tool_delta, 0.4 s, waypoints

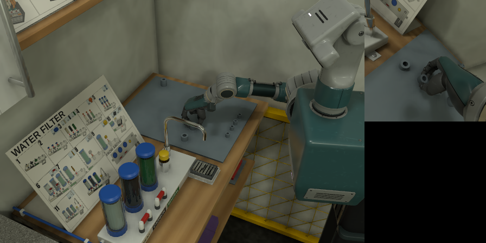R 27 936 1113, -4 100 1, -93 -4 36, 17, tips 15 31 124, 23 64 125, 5 61 125, -10 42 56, -22 42 51. Base. Camera 962, -1 64 77, 100 2 0

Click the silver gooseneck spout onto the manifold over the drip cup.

R499504499500501501488t500500500i500500500r500500500l501499501
